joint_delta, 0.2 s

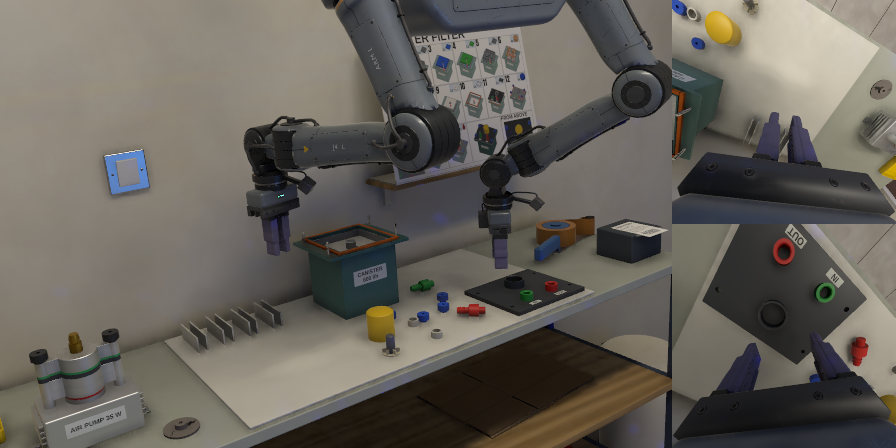R joints -31 17 -13 99 -18 -64 -13, 191 -233 92, 0 0 -100, -77 64 0, 70. L joints -30 -9 15 123 -4 -91 1, 244 305 238, 1 0 -100, -26 97 0, 16. Torso joints 733. Base. Camera -977 865 651, 84 -48 -27, -52 -85 -9

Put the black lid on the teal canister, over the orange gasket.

R497498532454496547509500 L500500500501500499500500 B500500500
